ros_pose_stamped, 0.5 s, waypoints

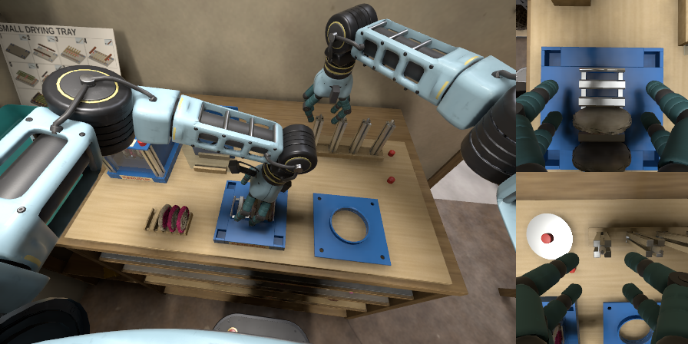R 634 -100 1052, 14 0 -99, 1 -100 0, 43, tips 19 -30 131, 19 30 131, -19 30 131, -19 -30 131. L 405 68 953, -1 42 -91, 100 1 0, 85, tips 19 51 131, 19 -51 131, -19 -51 131, -19 51 131. Base. Head 7 54. Camera 128 9 1464, 58 7 -81, 13 -99 0
right_pose: {position: {x: 0.6337, y: -0.1001, z: 1.0519}, orientation: {x: 0.998, y: 0.005, z: 0.069, w: 0.001}}
right_gripper: {position: 0.0434}
right_thumb: {thumb_x: 0.0186, thumb_y: -0.0298, thumb_z: 0.1308}
right_index: {index_x: 0.0186, index_y: 0.0298, index_z: 0.1311}
right_middle: {middle_x: -0.0186, middle_y: 0.0299, middle_z: 0.1311}
right_ring: {ring_x: -0.0186, ring_y: -0.0298, ring_z: 0.1311}
left_pose: {position: {x: 0.4047, y: 0.0678, z: 0.9530}, orientation: {x: -0.687, y: -0.695, z: -0.150, w: 0.152}}
left_gripper: {position: 0.0851}
left_thumb: {thumb_x: 0.0186, thumb_y: 0.0507, thumb_z: 0.1312}
left_index: {index_x: 0.0186, index_y: -0.0505, index_z: 0.1313}
left_middle: {middle_x: -0.0186, middle_y: -0.0514, middle_z: 0.1313}
left_ring: {ring_x: -0.0186, ring_y: 0.0507, ring_z: 0.1313}
base: {forward: 0.0000, left: 0.0000, turn_left: 0.000}
head: {pan: 0.126, tilt: 0.942}

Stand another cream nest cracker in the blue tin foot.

right_pose: {position: {x: 0.6336, y: -0.1001, z: 1.0520}, orientation: {x: 0.998, y: 0.005, z: 0.069, w: 0.001}}
right_gripper: {position: 0.0439}
right_thumb: {thumb_x: 0.0186, thumb_y: -0.0305, thumb_z: 0.1312}
right_index: {index_x: 0.0186, index_y: 0.0301, index_z: 0.1314}
right_middle: {middle_x: -0.0186, middle_y: 0.0302, middle_z: 0.1314}
right_ring: {ring_x: -0.0186, ring_y: -0.0301, ring_z: 0.1314}
left_pose: {position: {x: 0.4045, y: 0.0685, z: 0.9460}, orientation: {x: -0.687, y: -0.694, z: -0.150, w: 0.153}}
left_gripper: {position: 0.0853}
left_thumb: {thumb_x: 0.0186, thumb_y: 0.0506, thumb_z: 0.1311}
left_index: {index_x: 0.0186, index_y: -0.0509, index_z: 0.1313}
left_middle: {middle_x: -0.0186, middle_y: -0.0506, middle_z: 0.1311}
left_ring: {ring_x: -0.0186, ring_y: 0.0508, ring_z: 0.1312}
base: {forward: 0.0000, left: -0.0001, turn_left: 0.000}
